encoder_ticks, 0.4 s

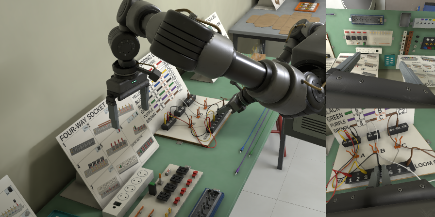R joints 70 42 -122 104 10 -49 -82, 587 -234 60, 76 16 -63, 20 -98 -1, 8. L joints 150 51 -142 103 -83 32 127, 450 471 429, 0 0 -100, 0 100 0, 110. Torso joints 799. Base. Camera -252 1170 998, 56 -67 -49, -78 -62 -5
2842,2527,657,3226,2162,1492,1114,8,3757,2631,428,3220,1104,2414,3495,110,799,0,0,2048

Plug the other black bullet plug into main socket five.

2829,2518,657,3201,2153,1505,1123,0,3754,2628,429,3217,1105,2416,3495,110,799,0,0,2048
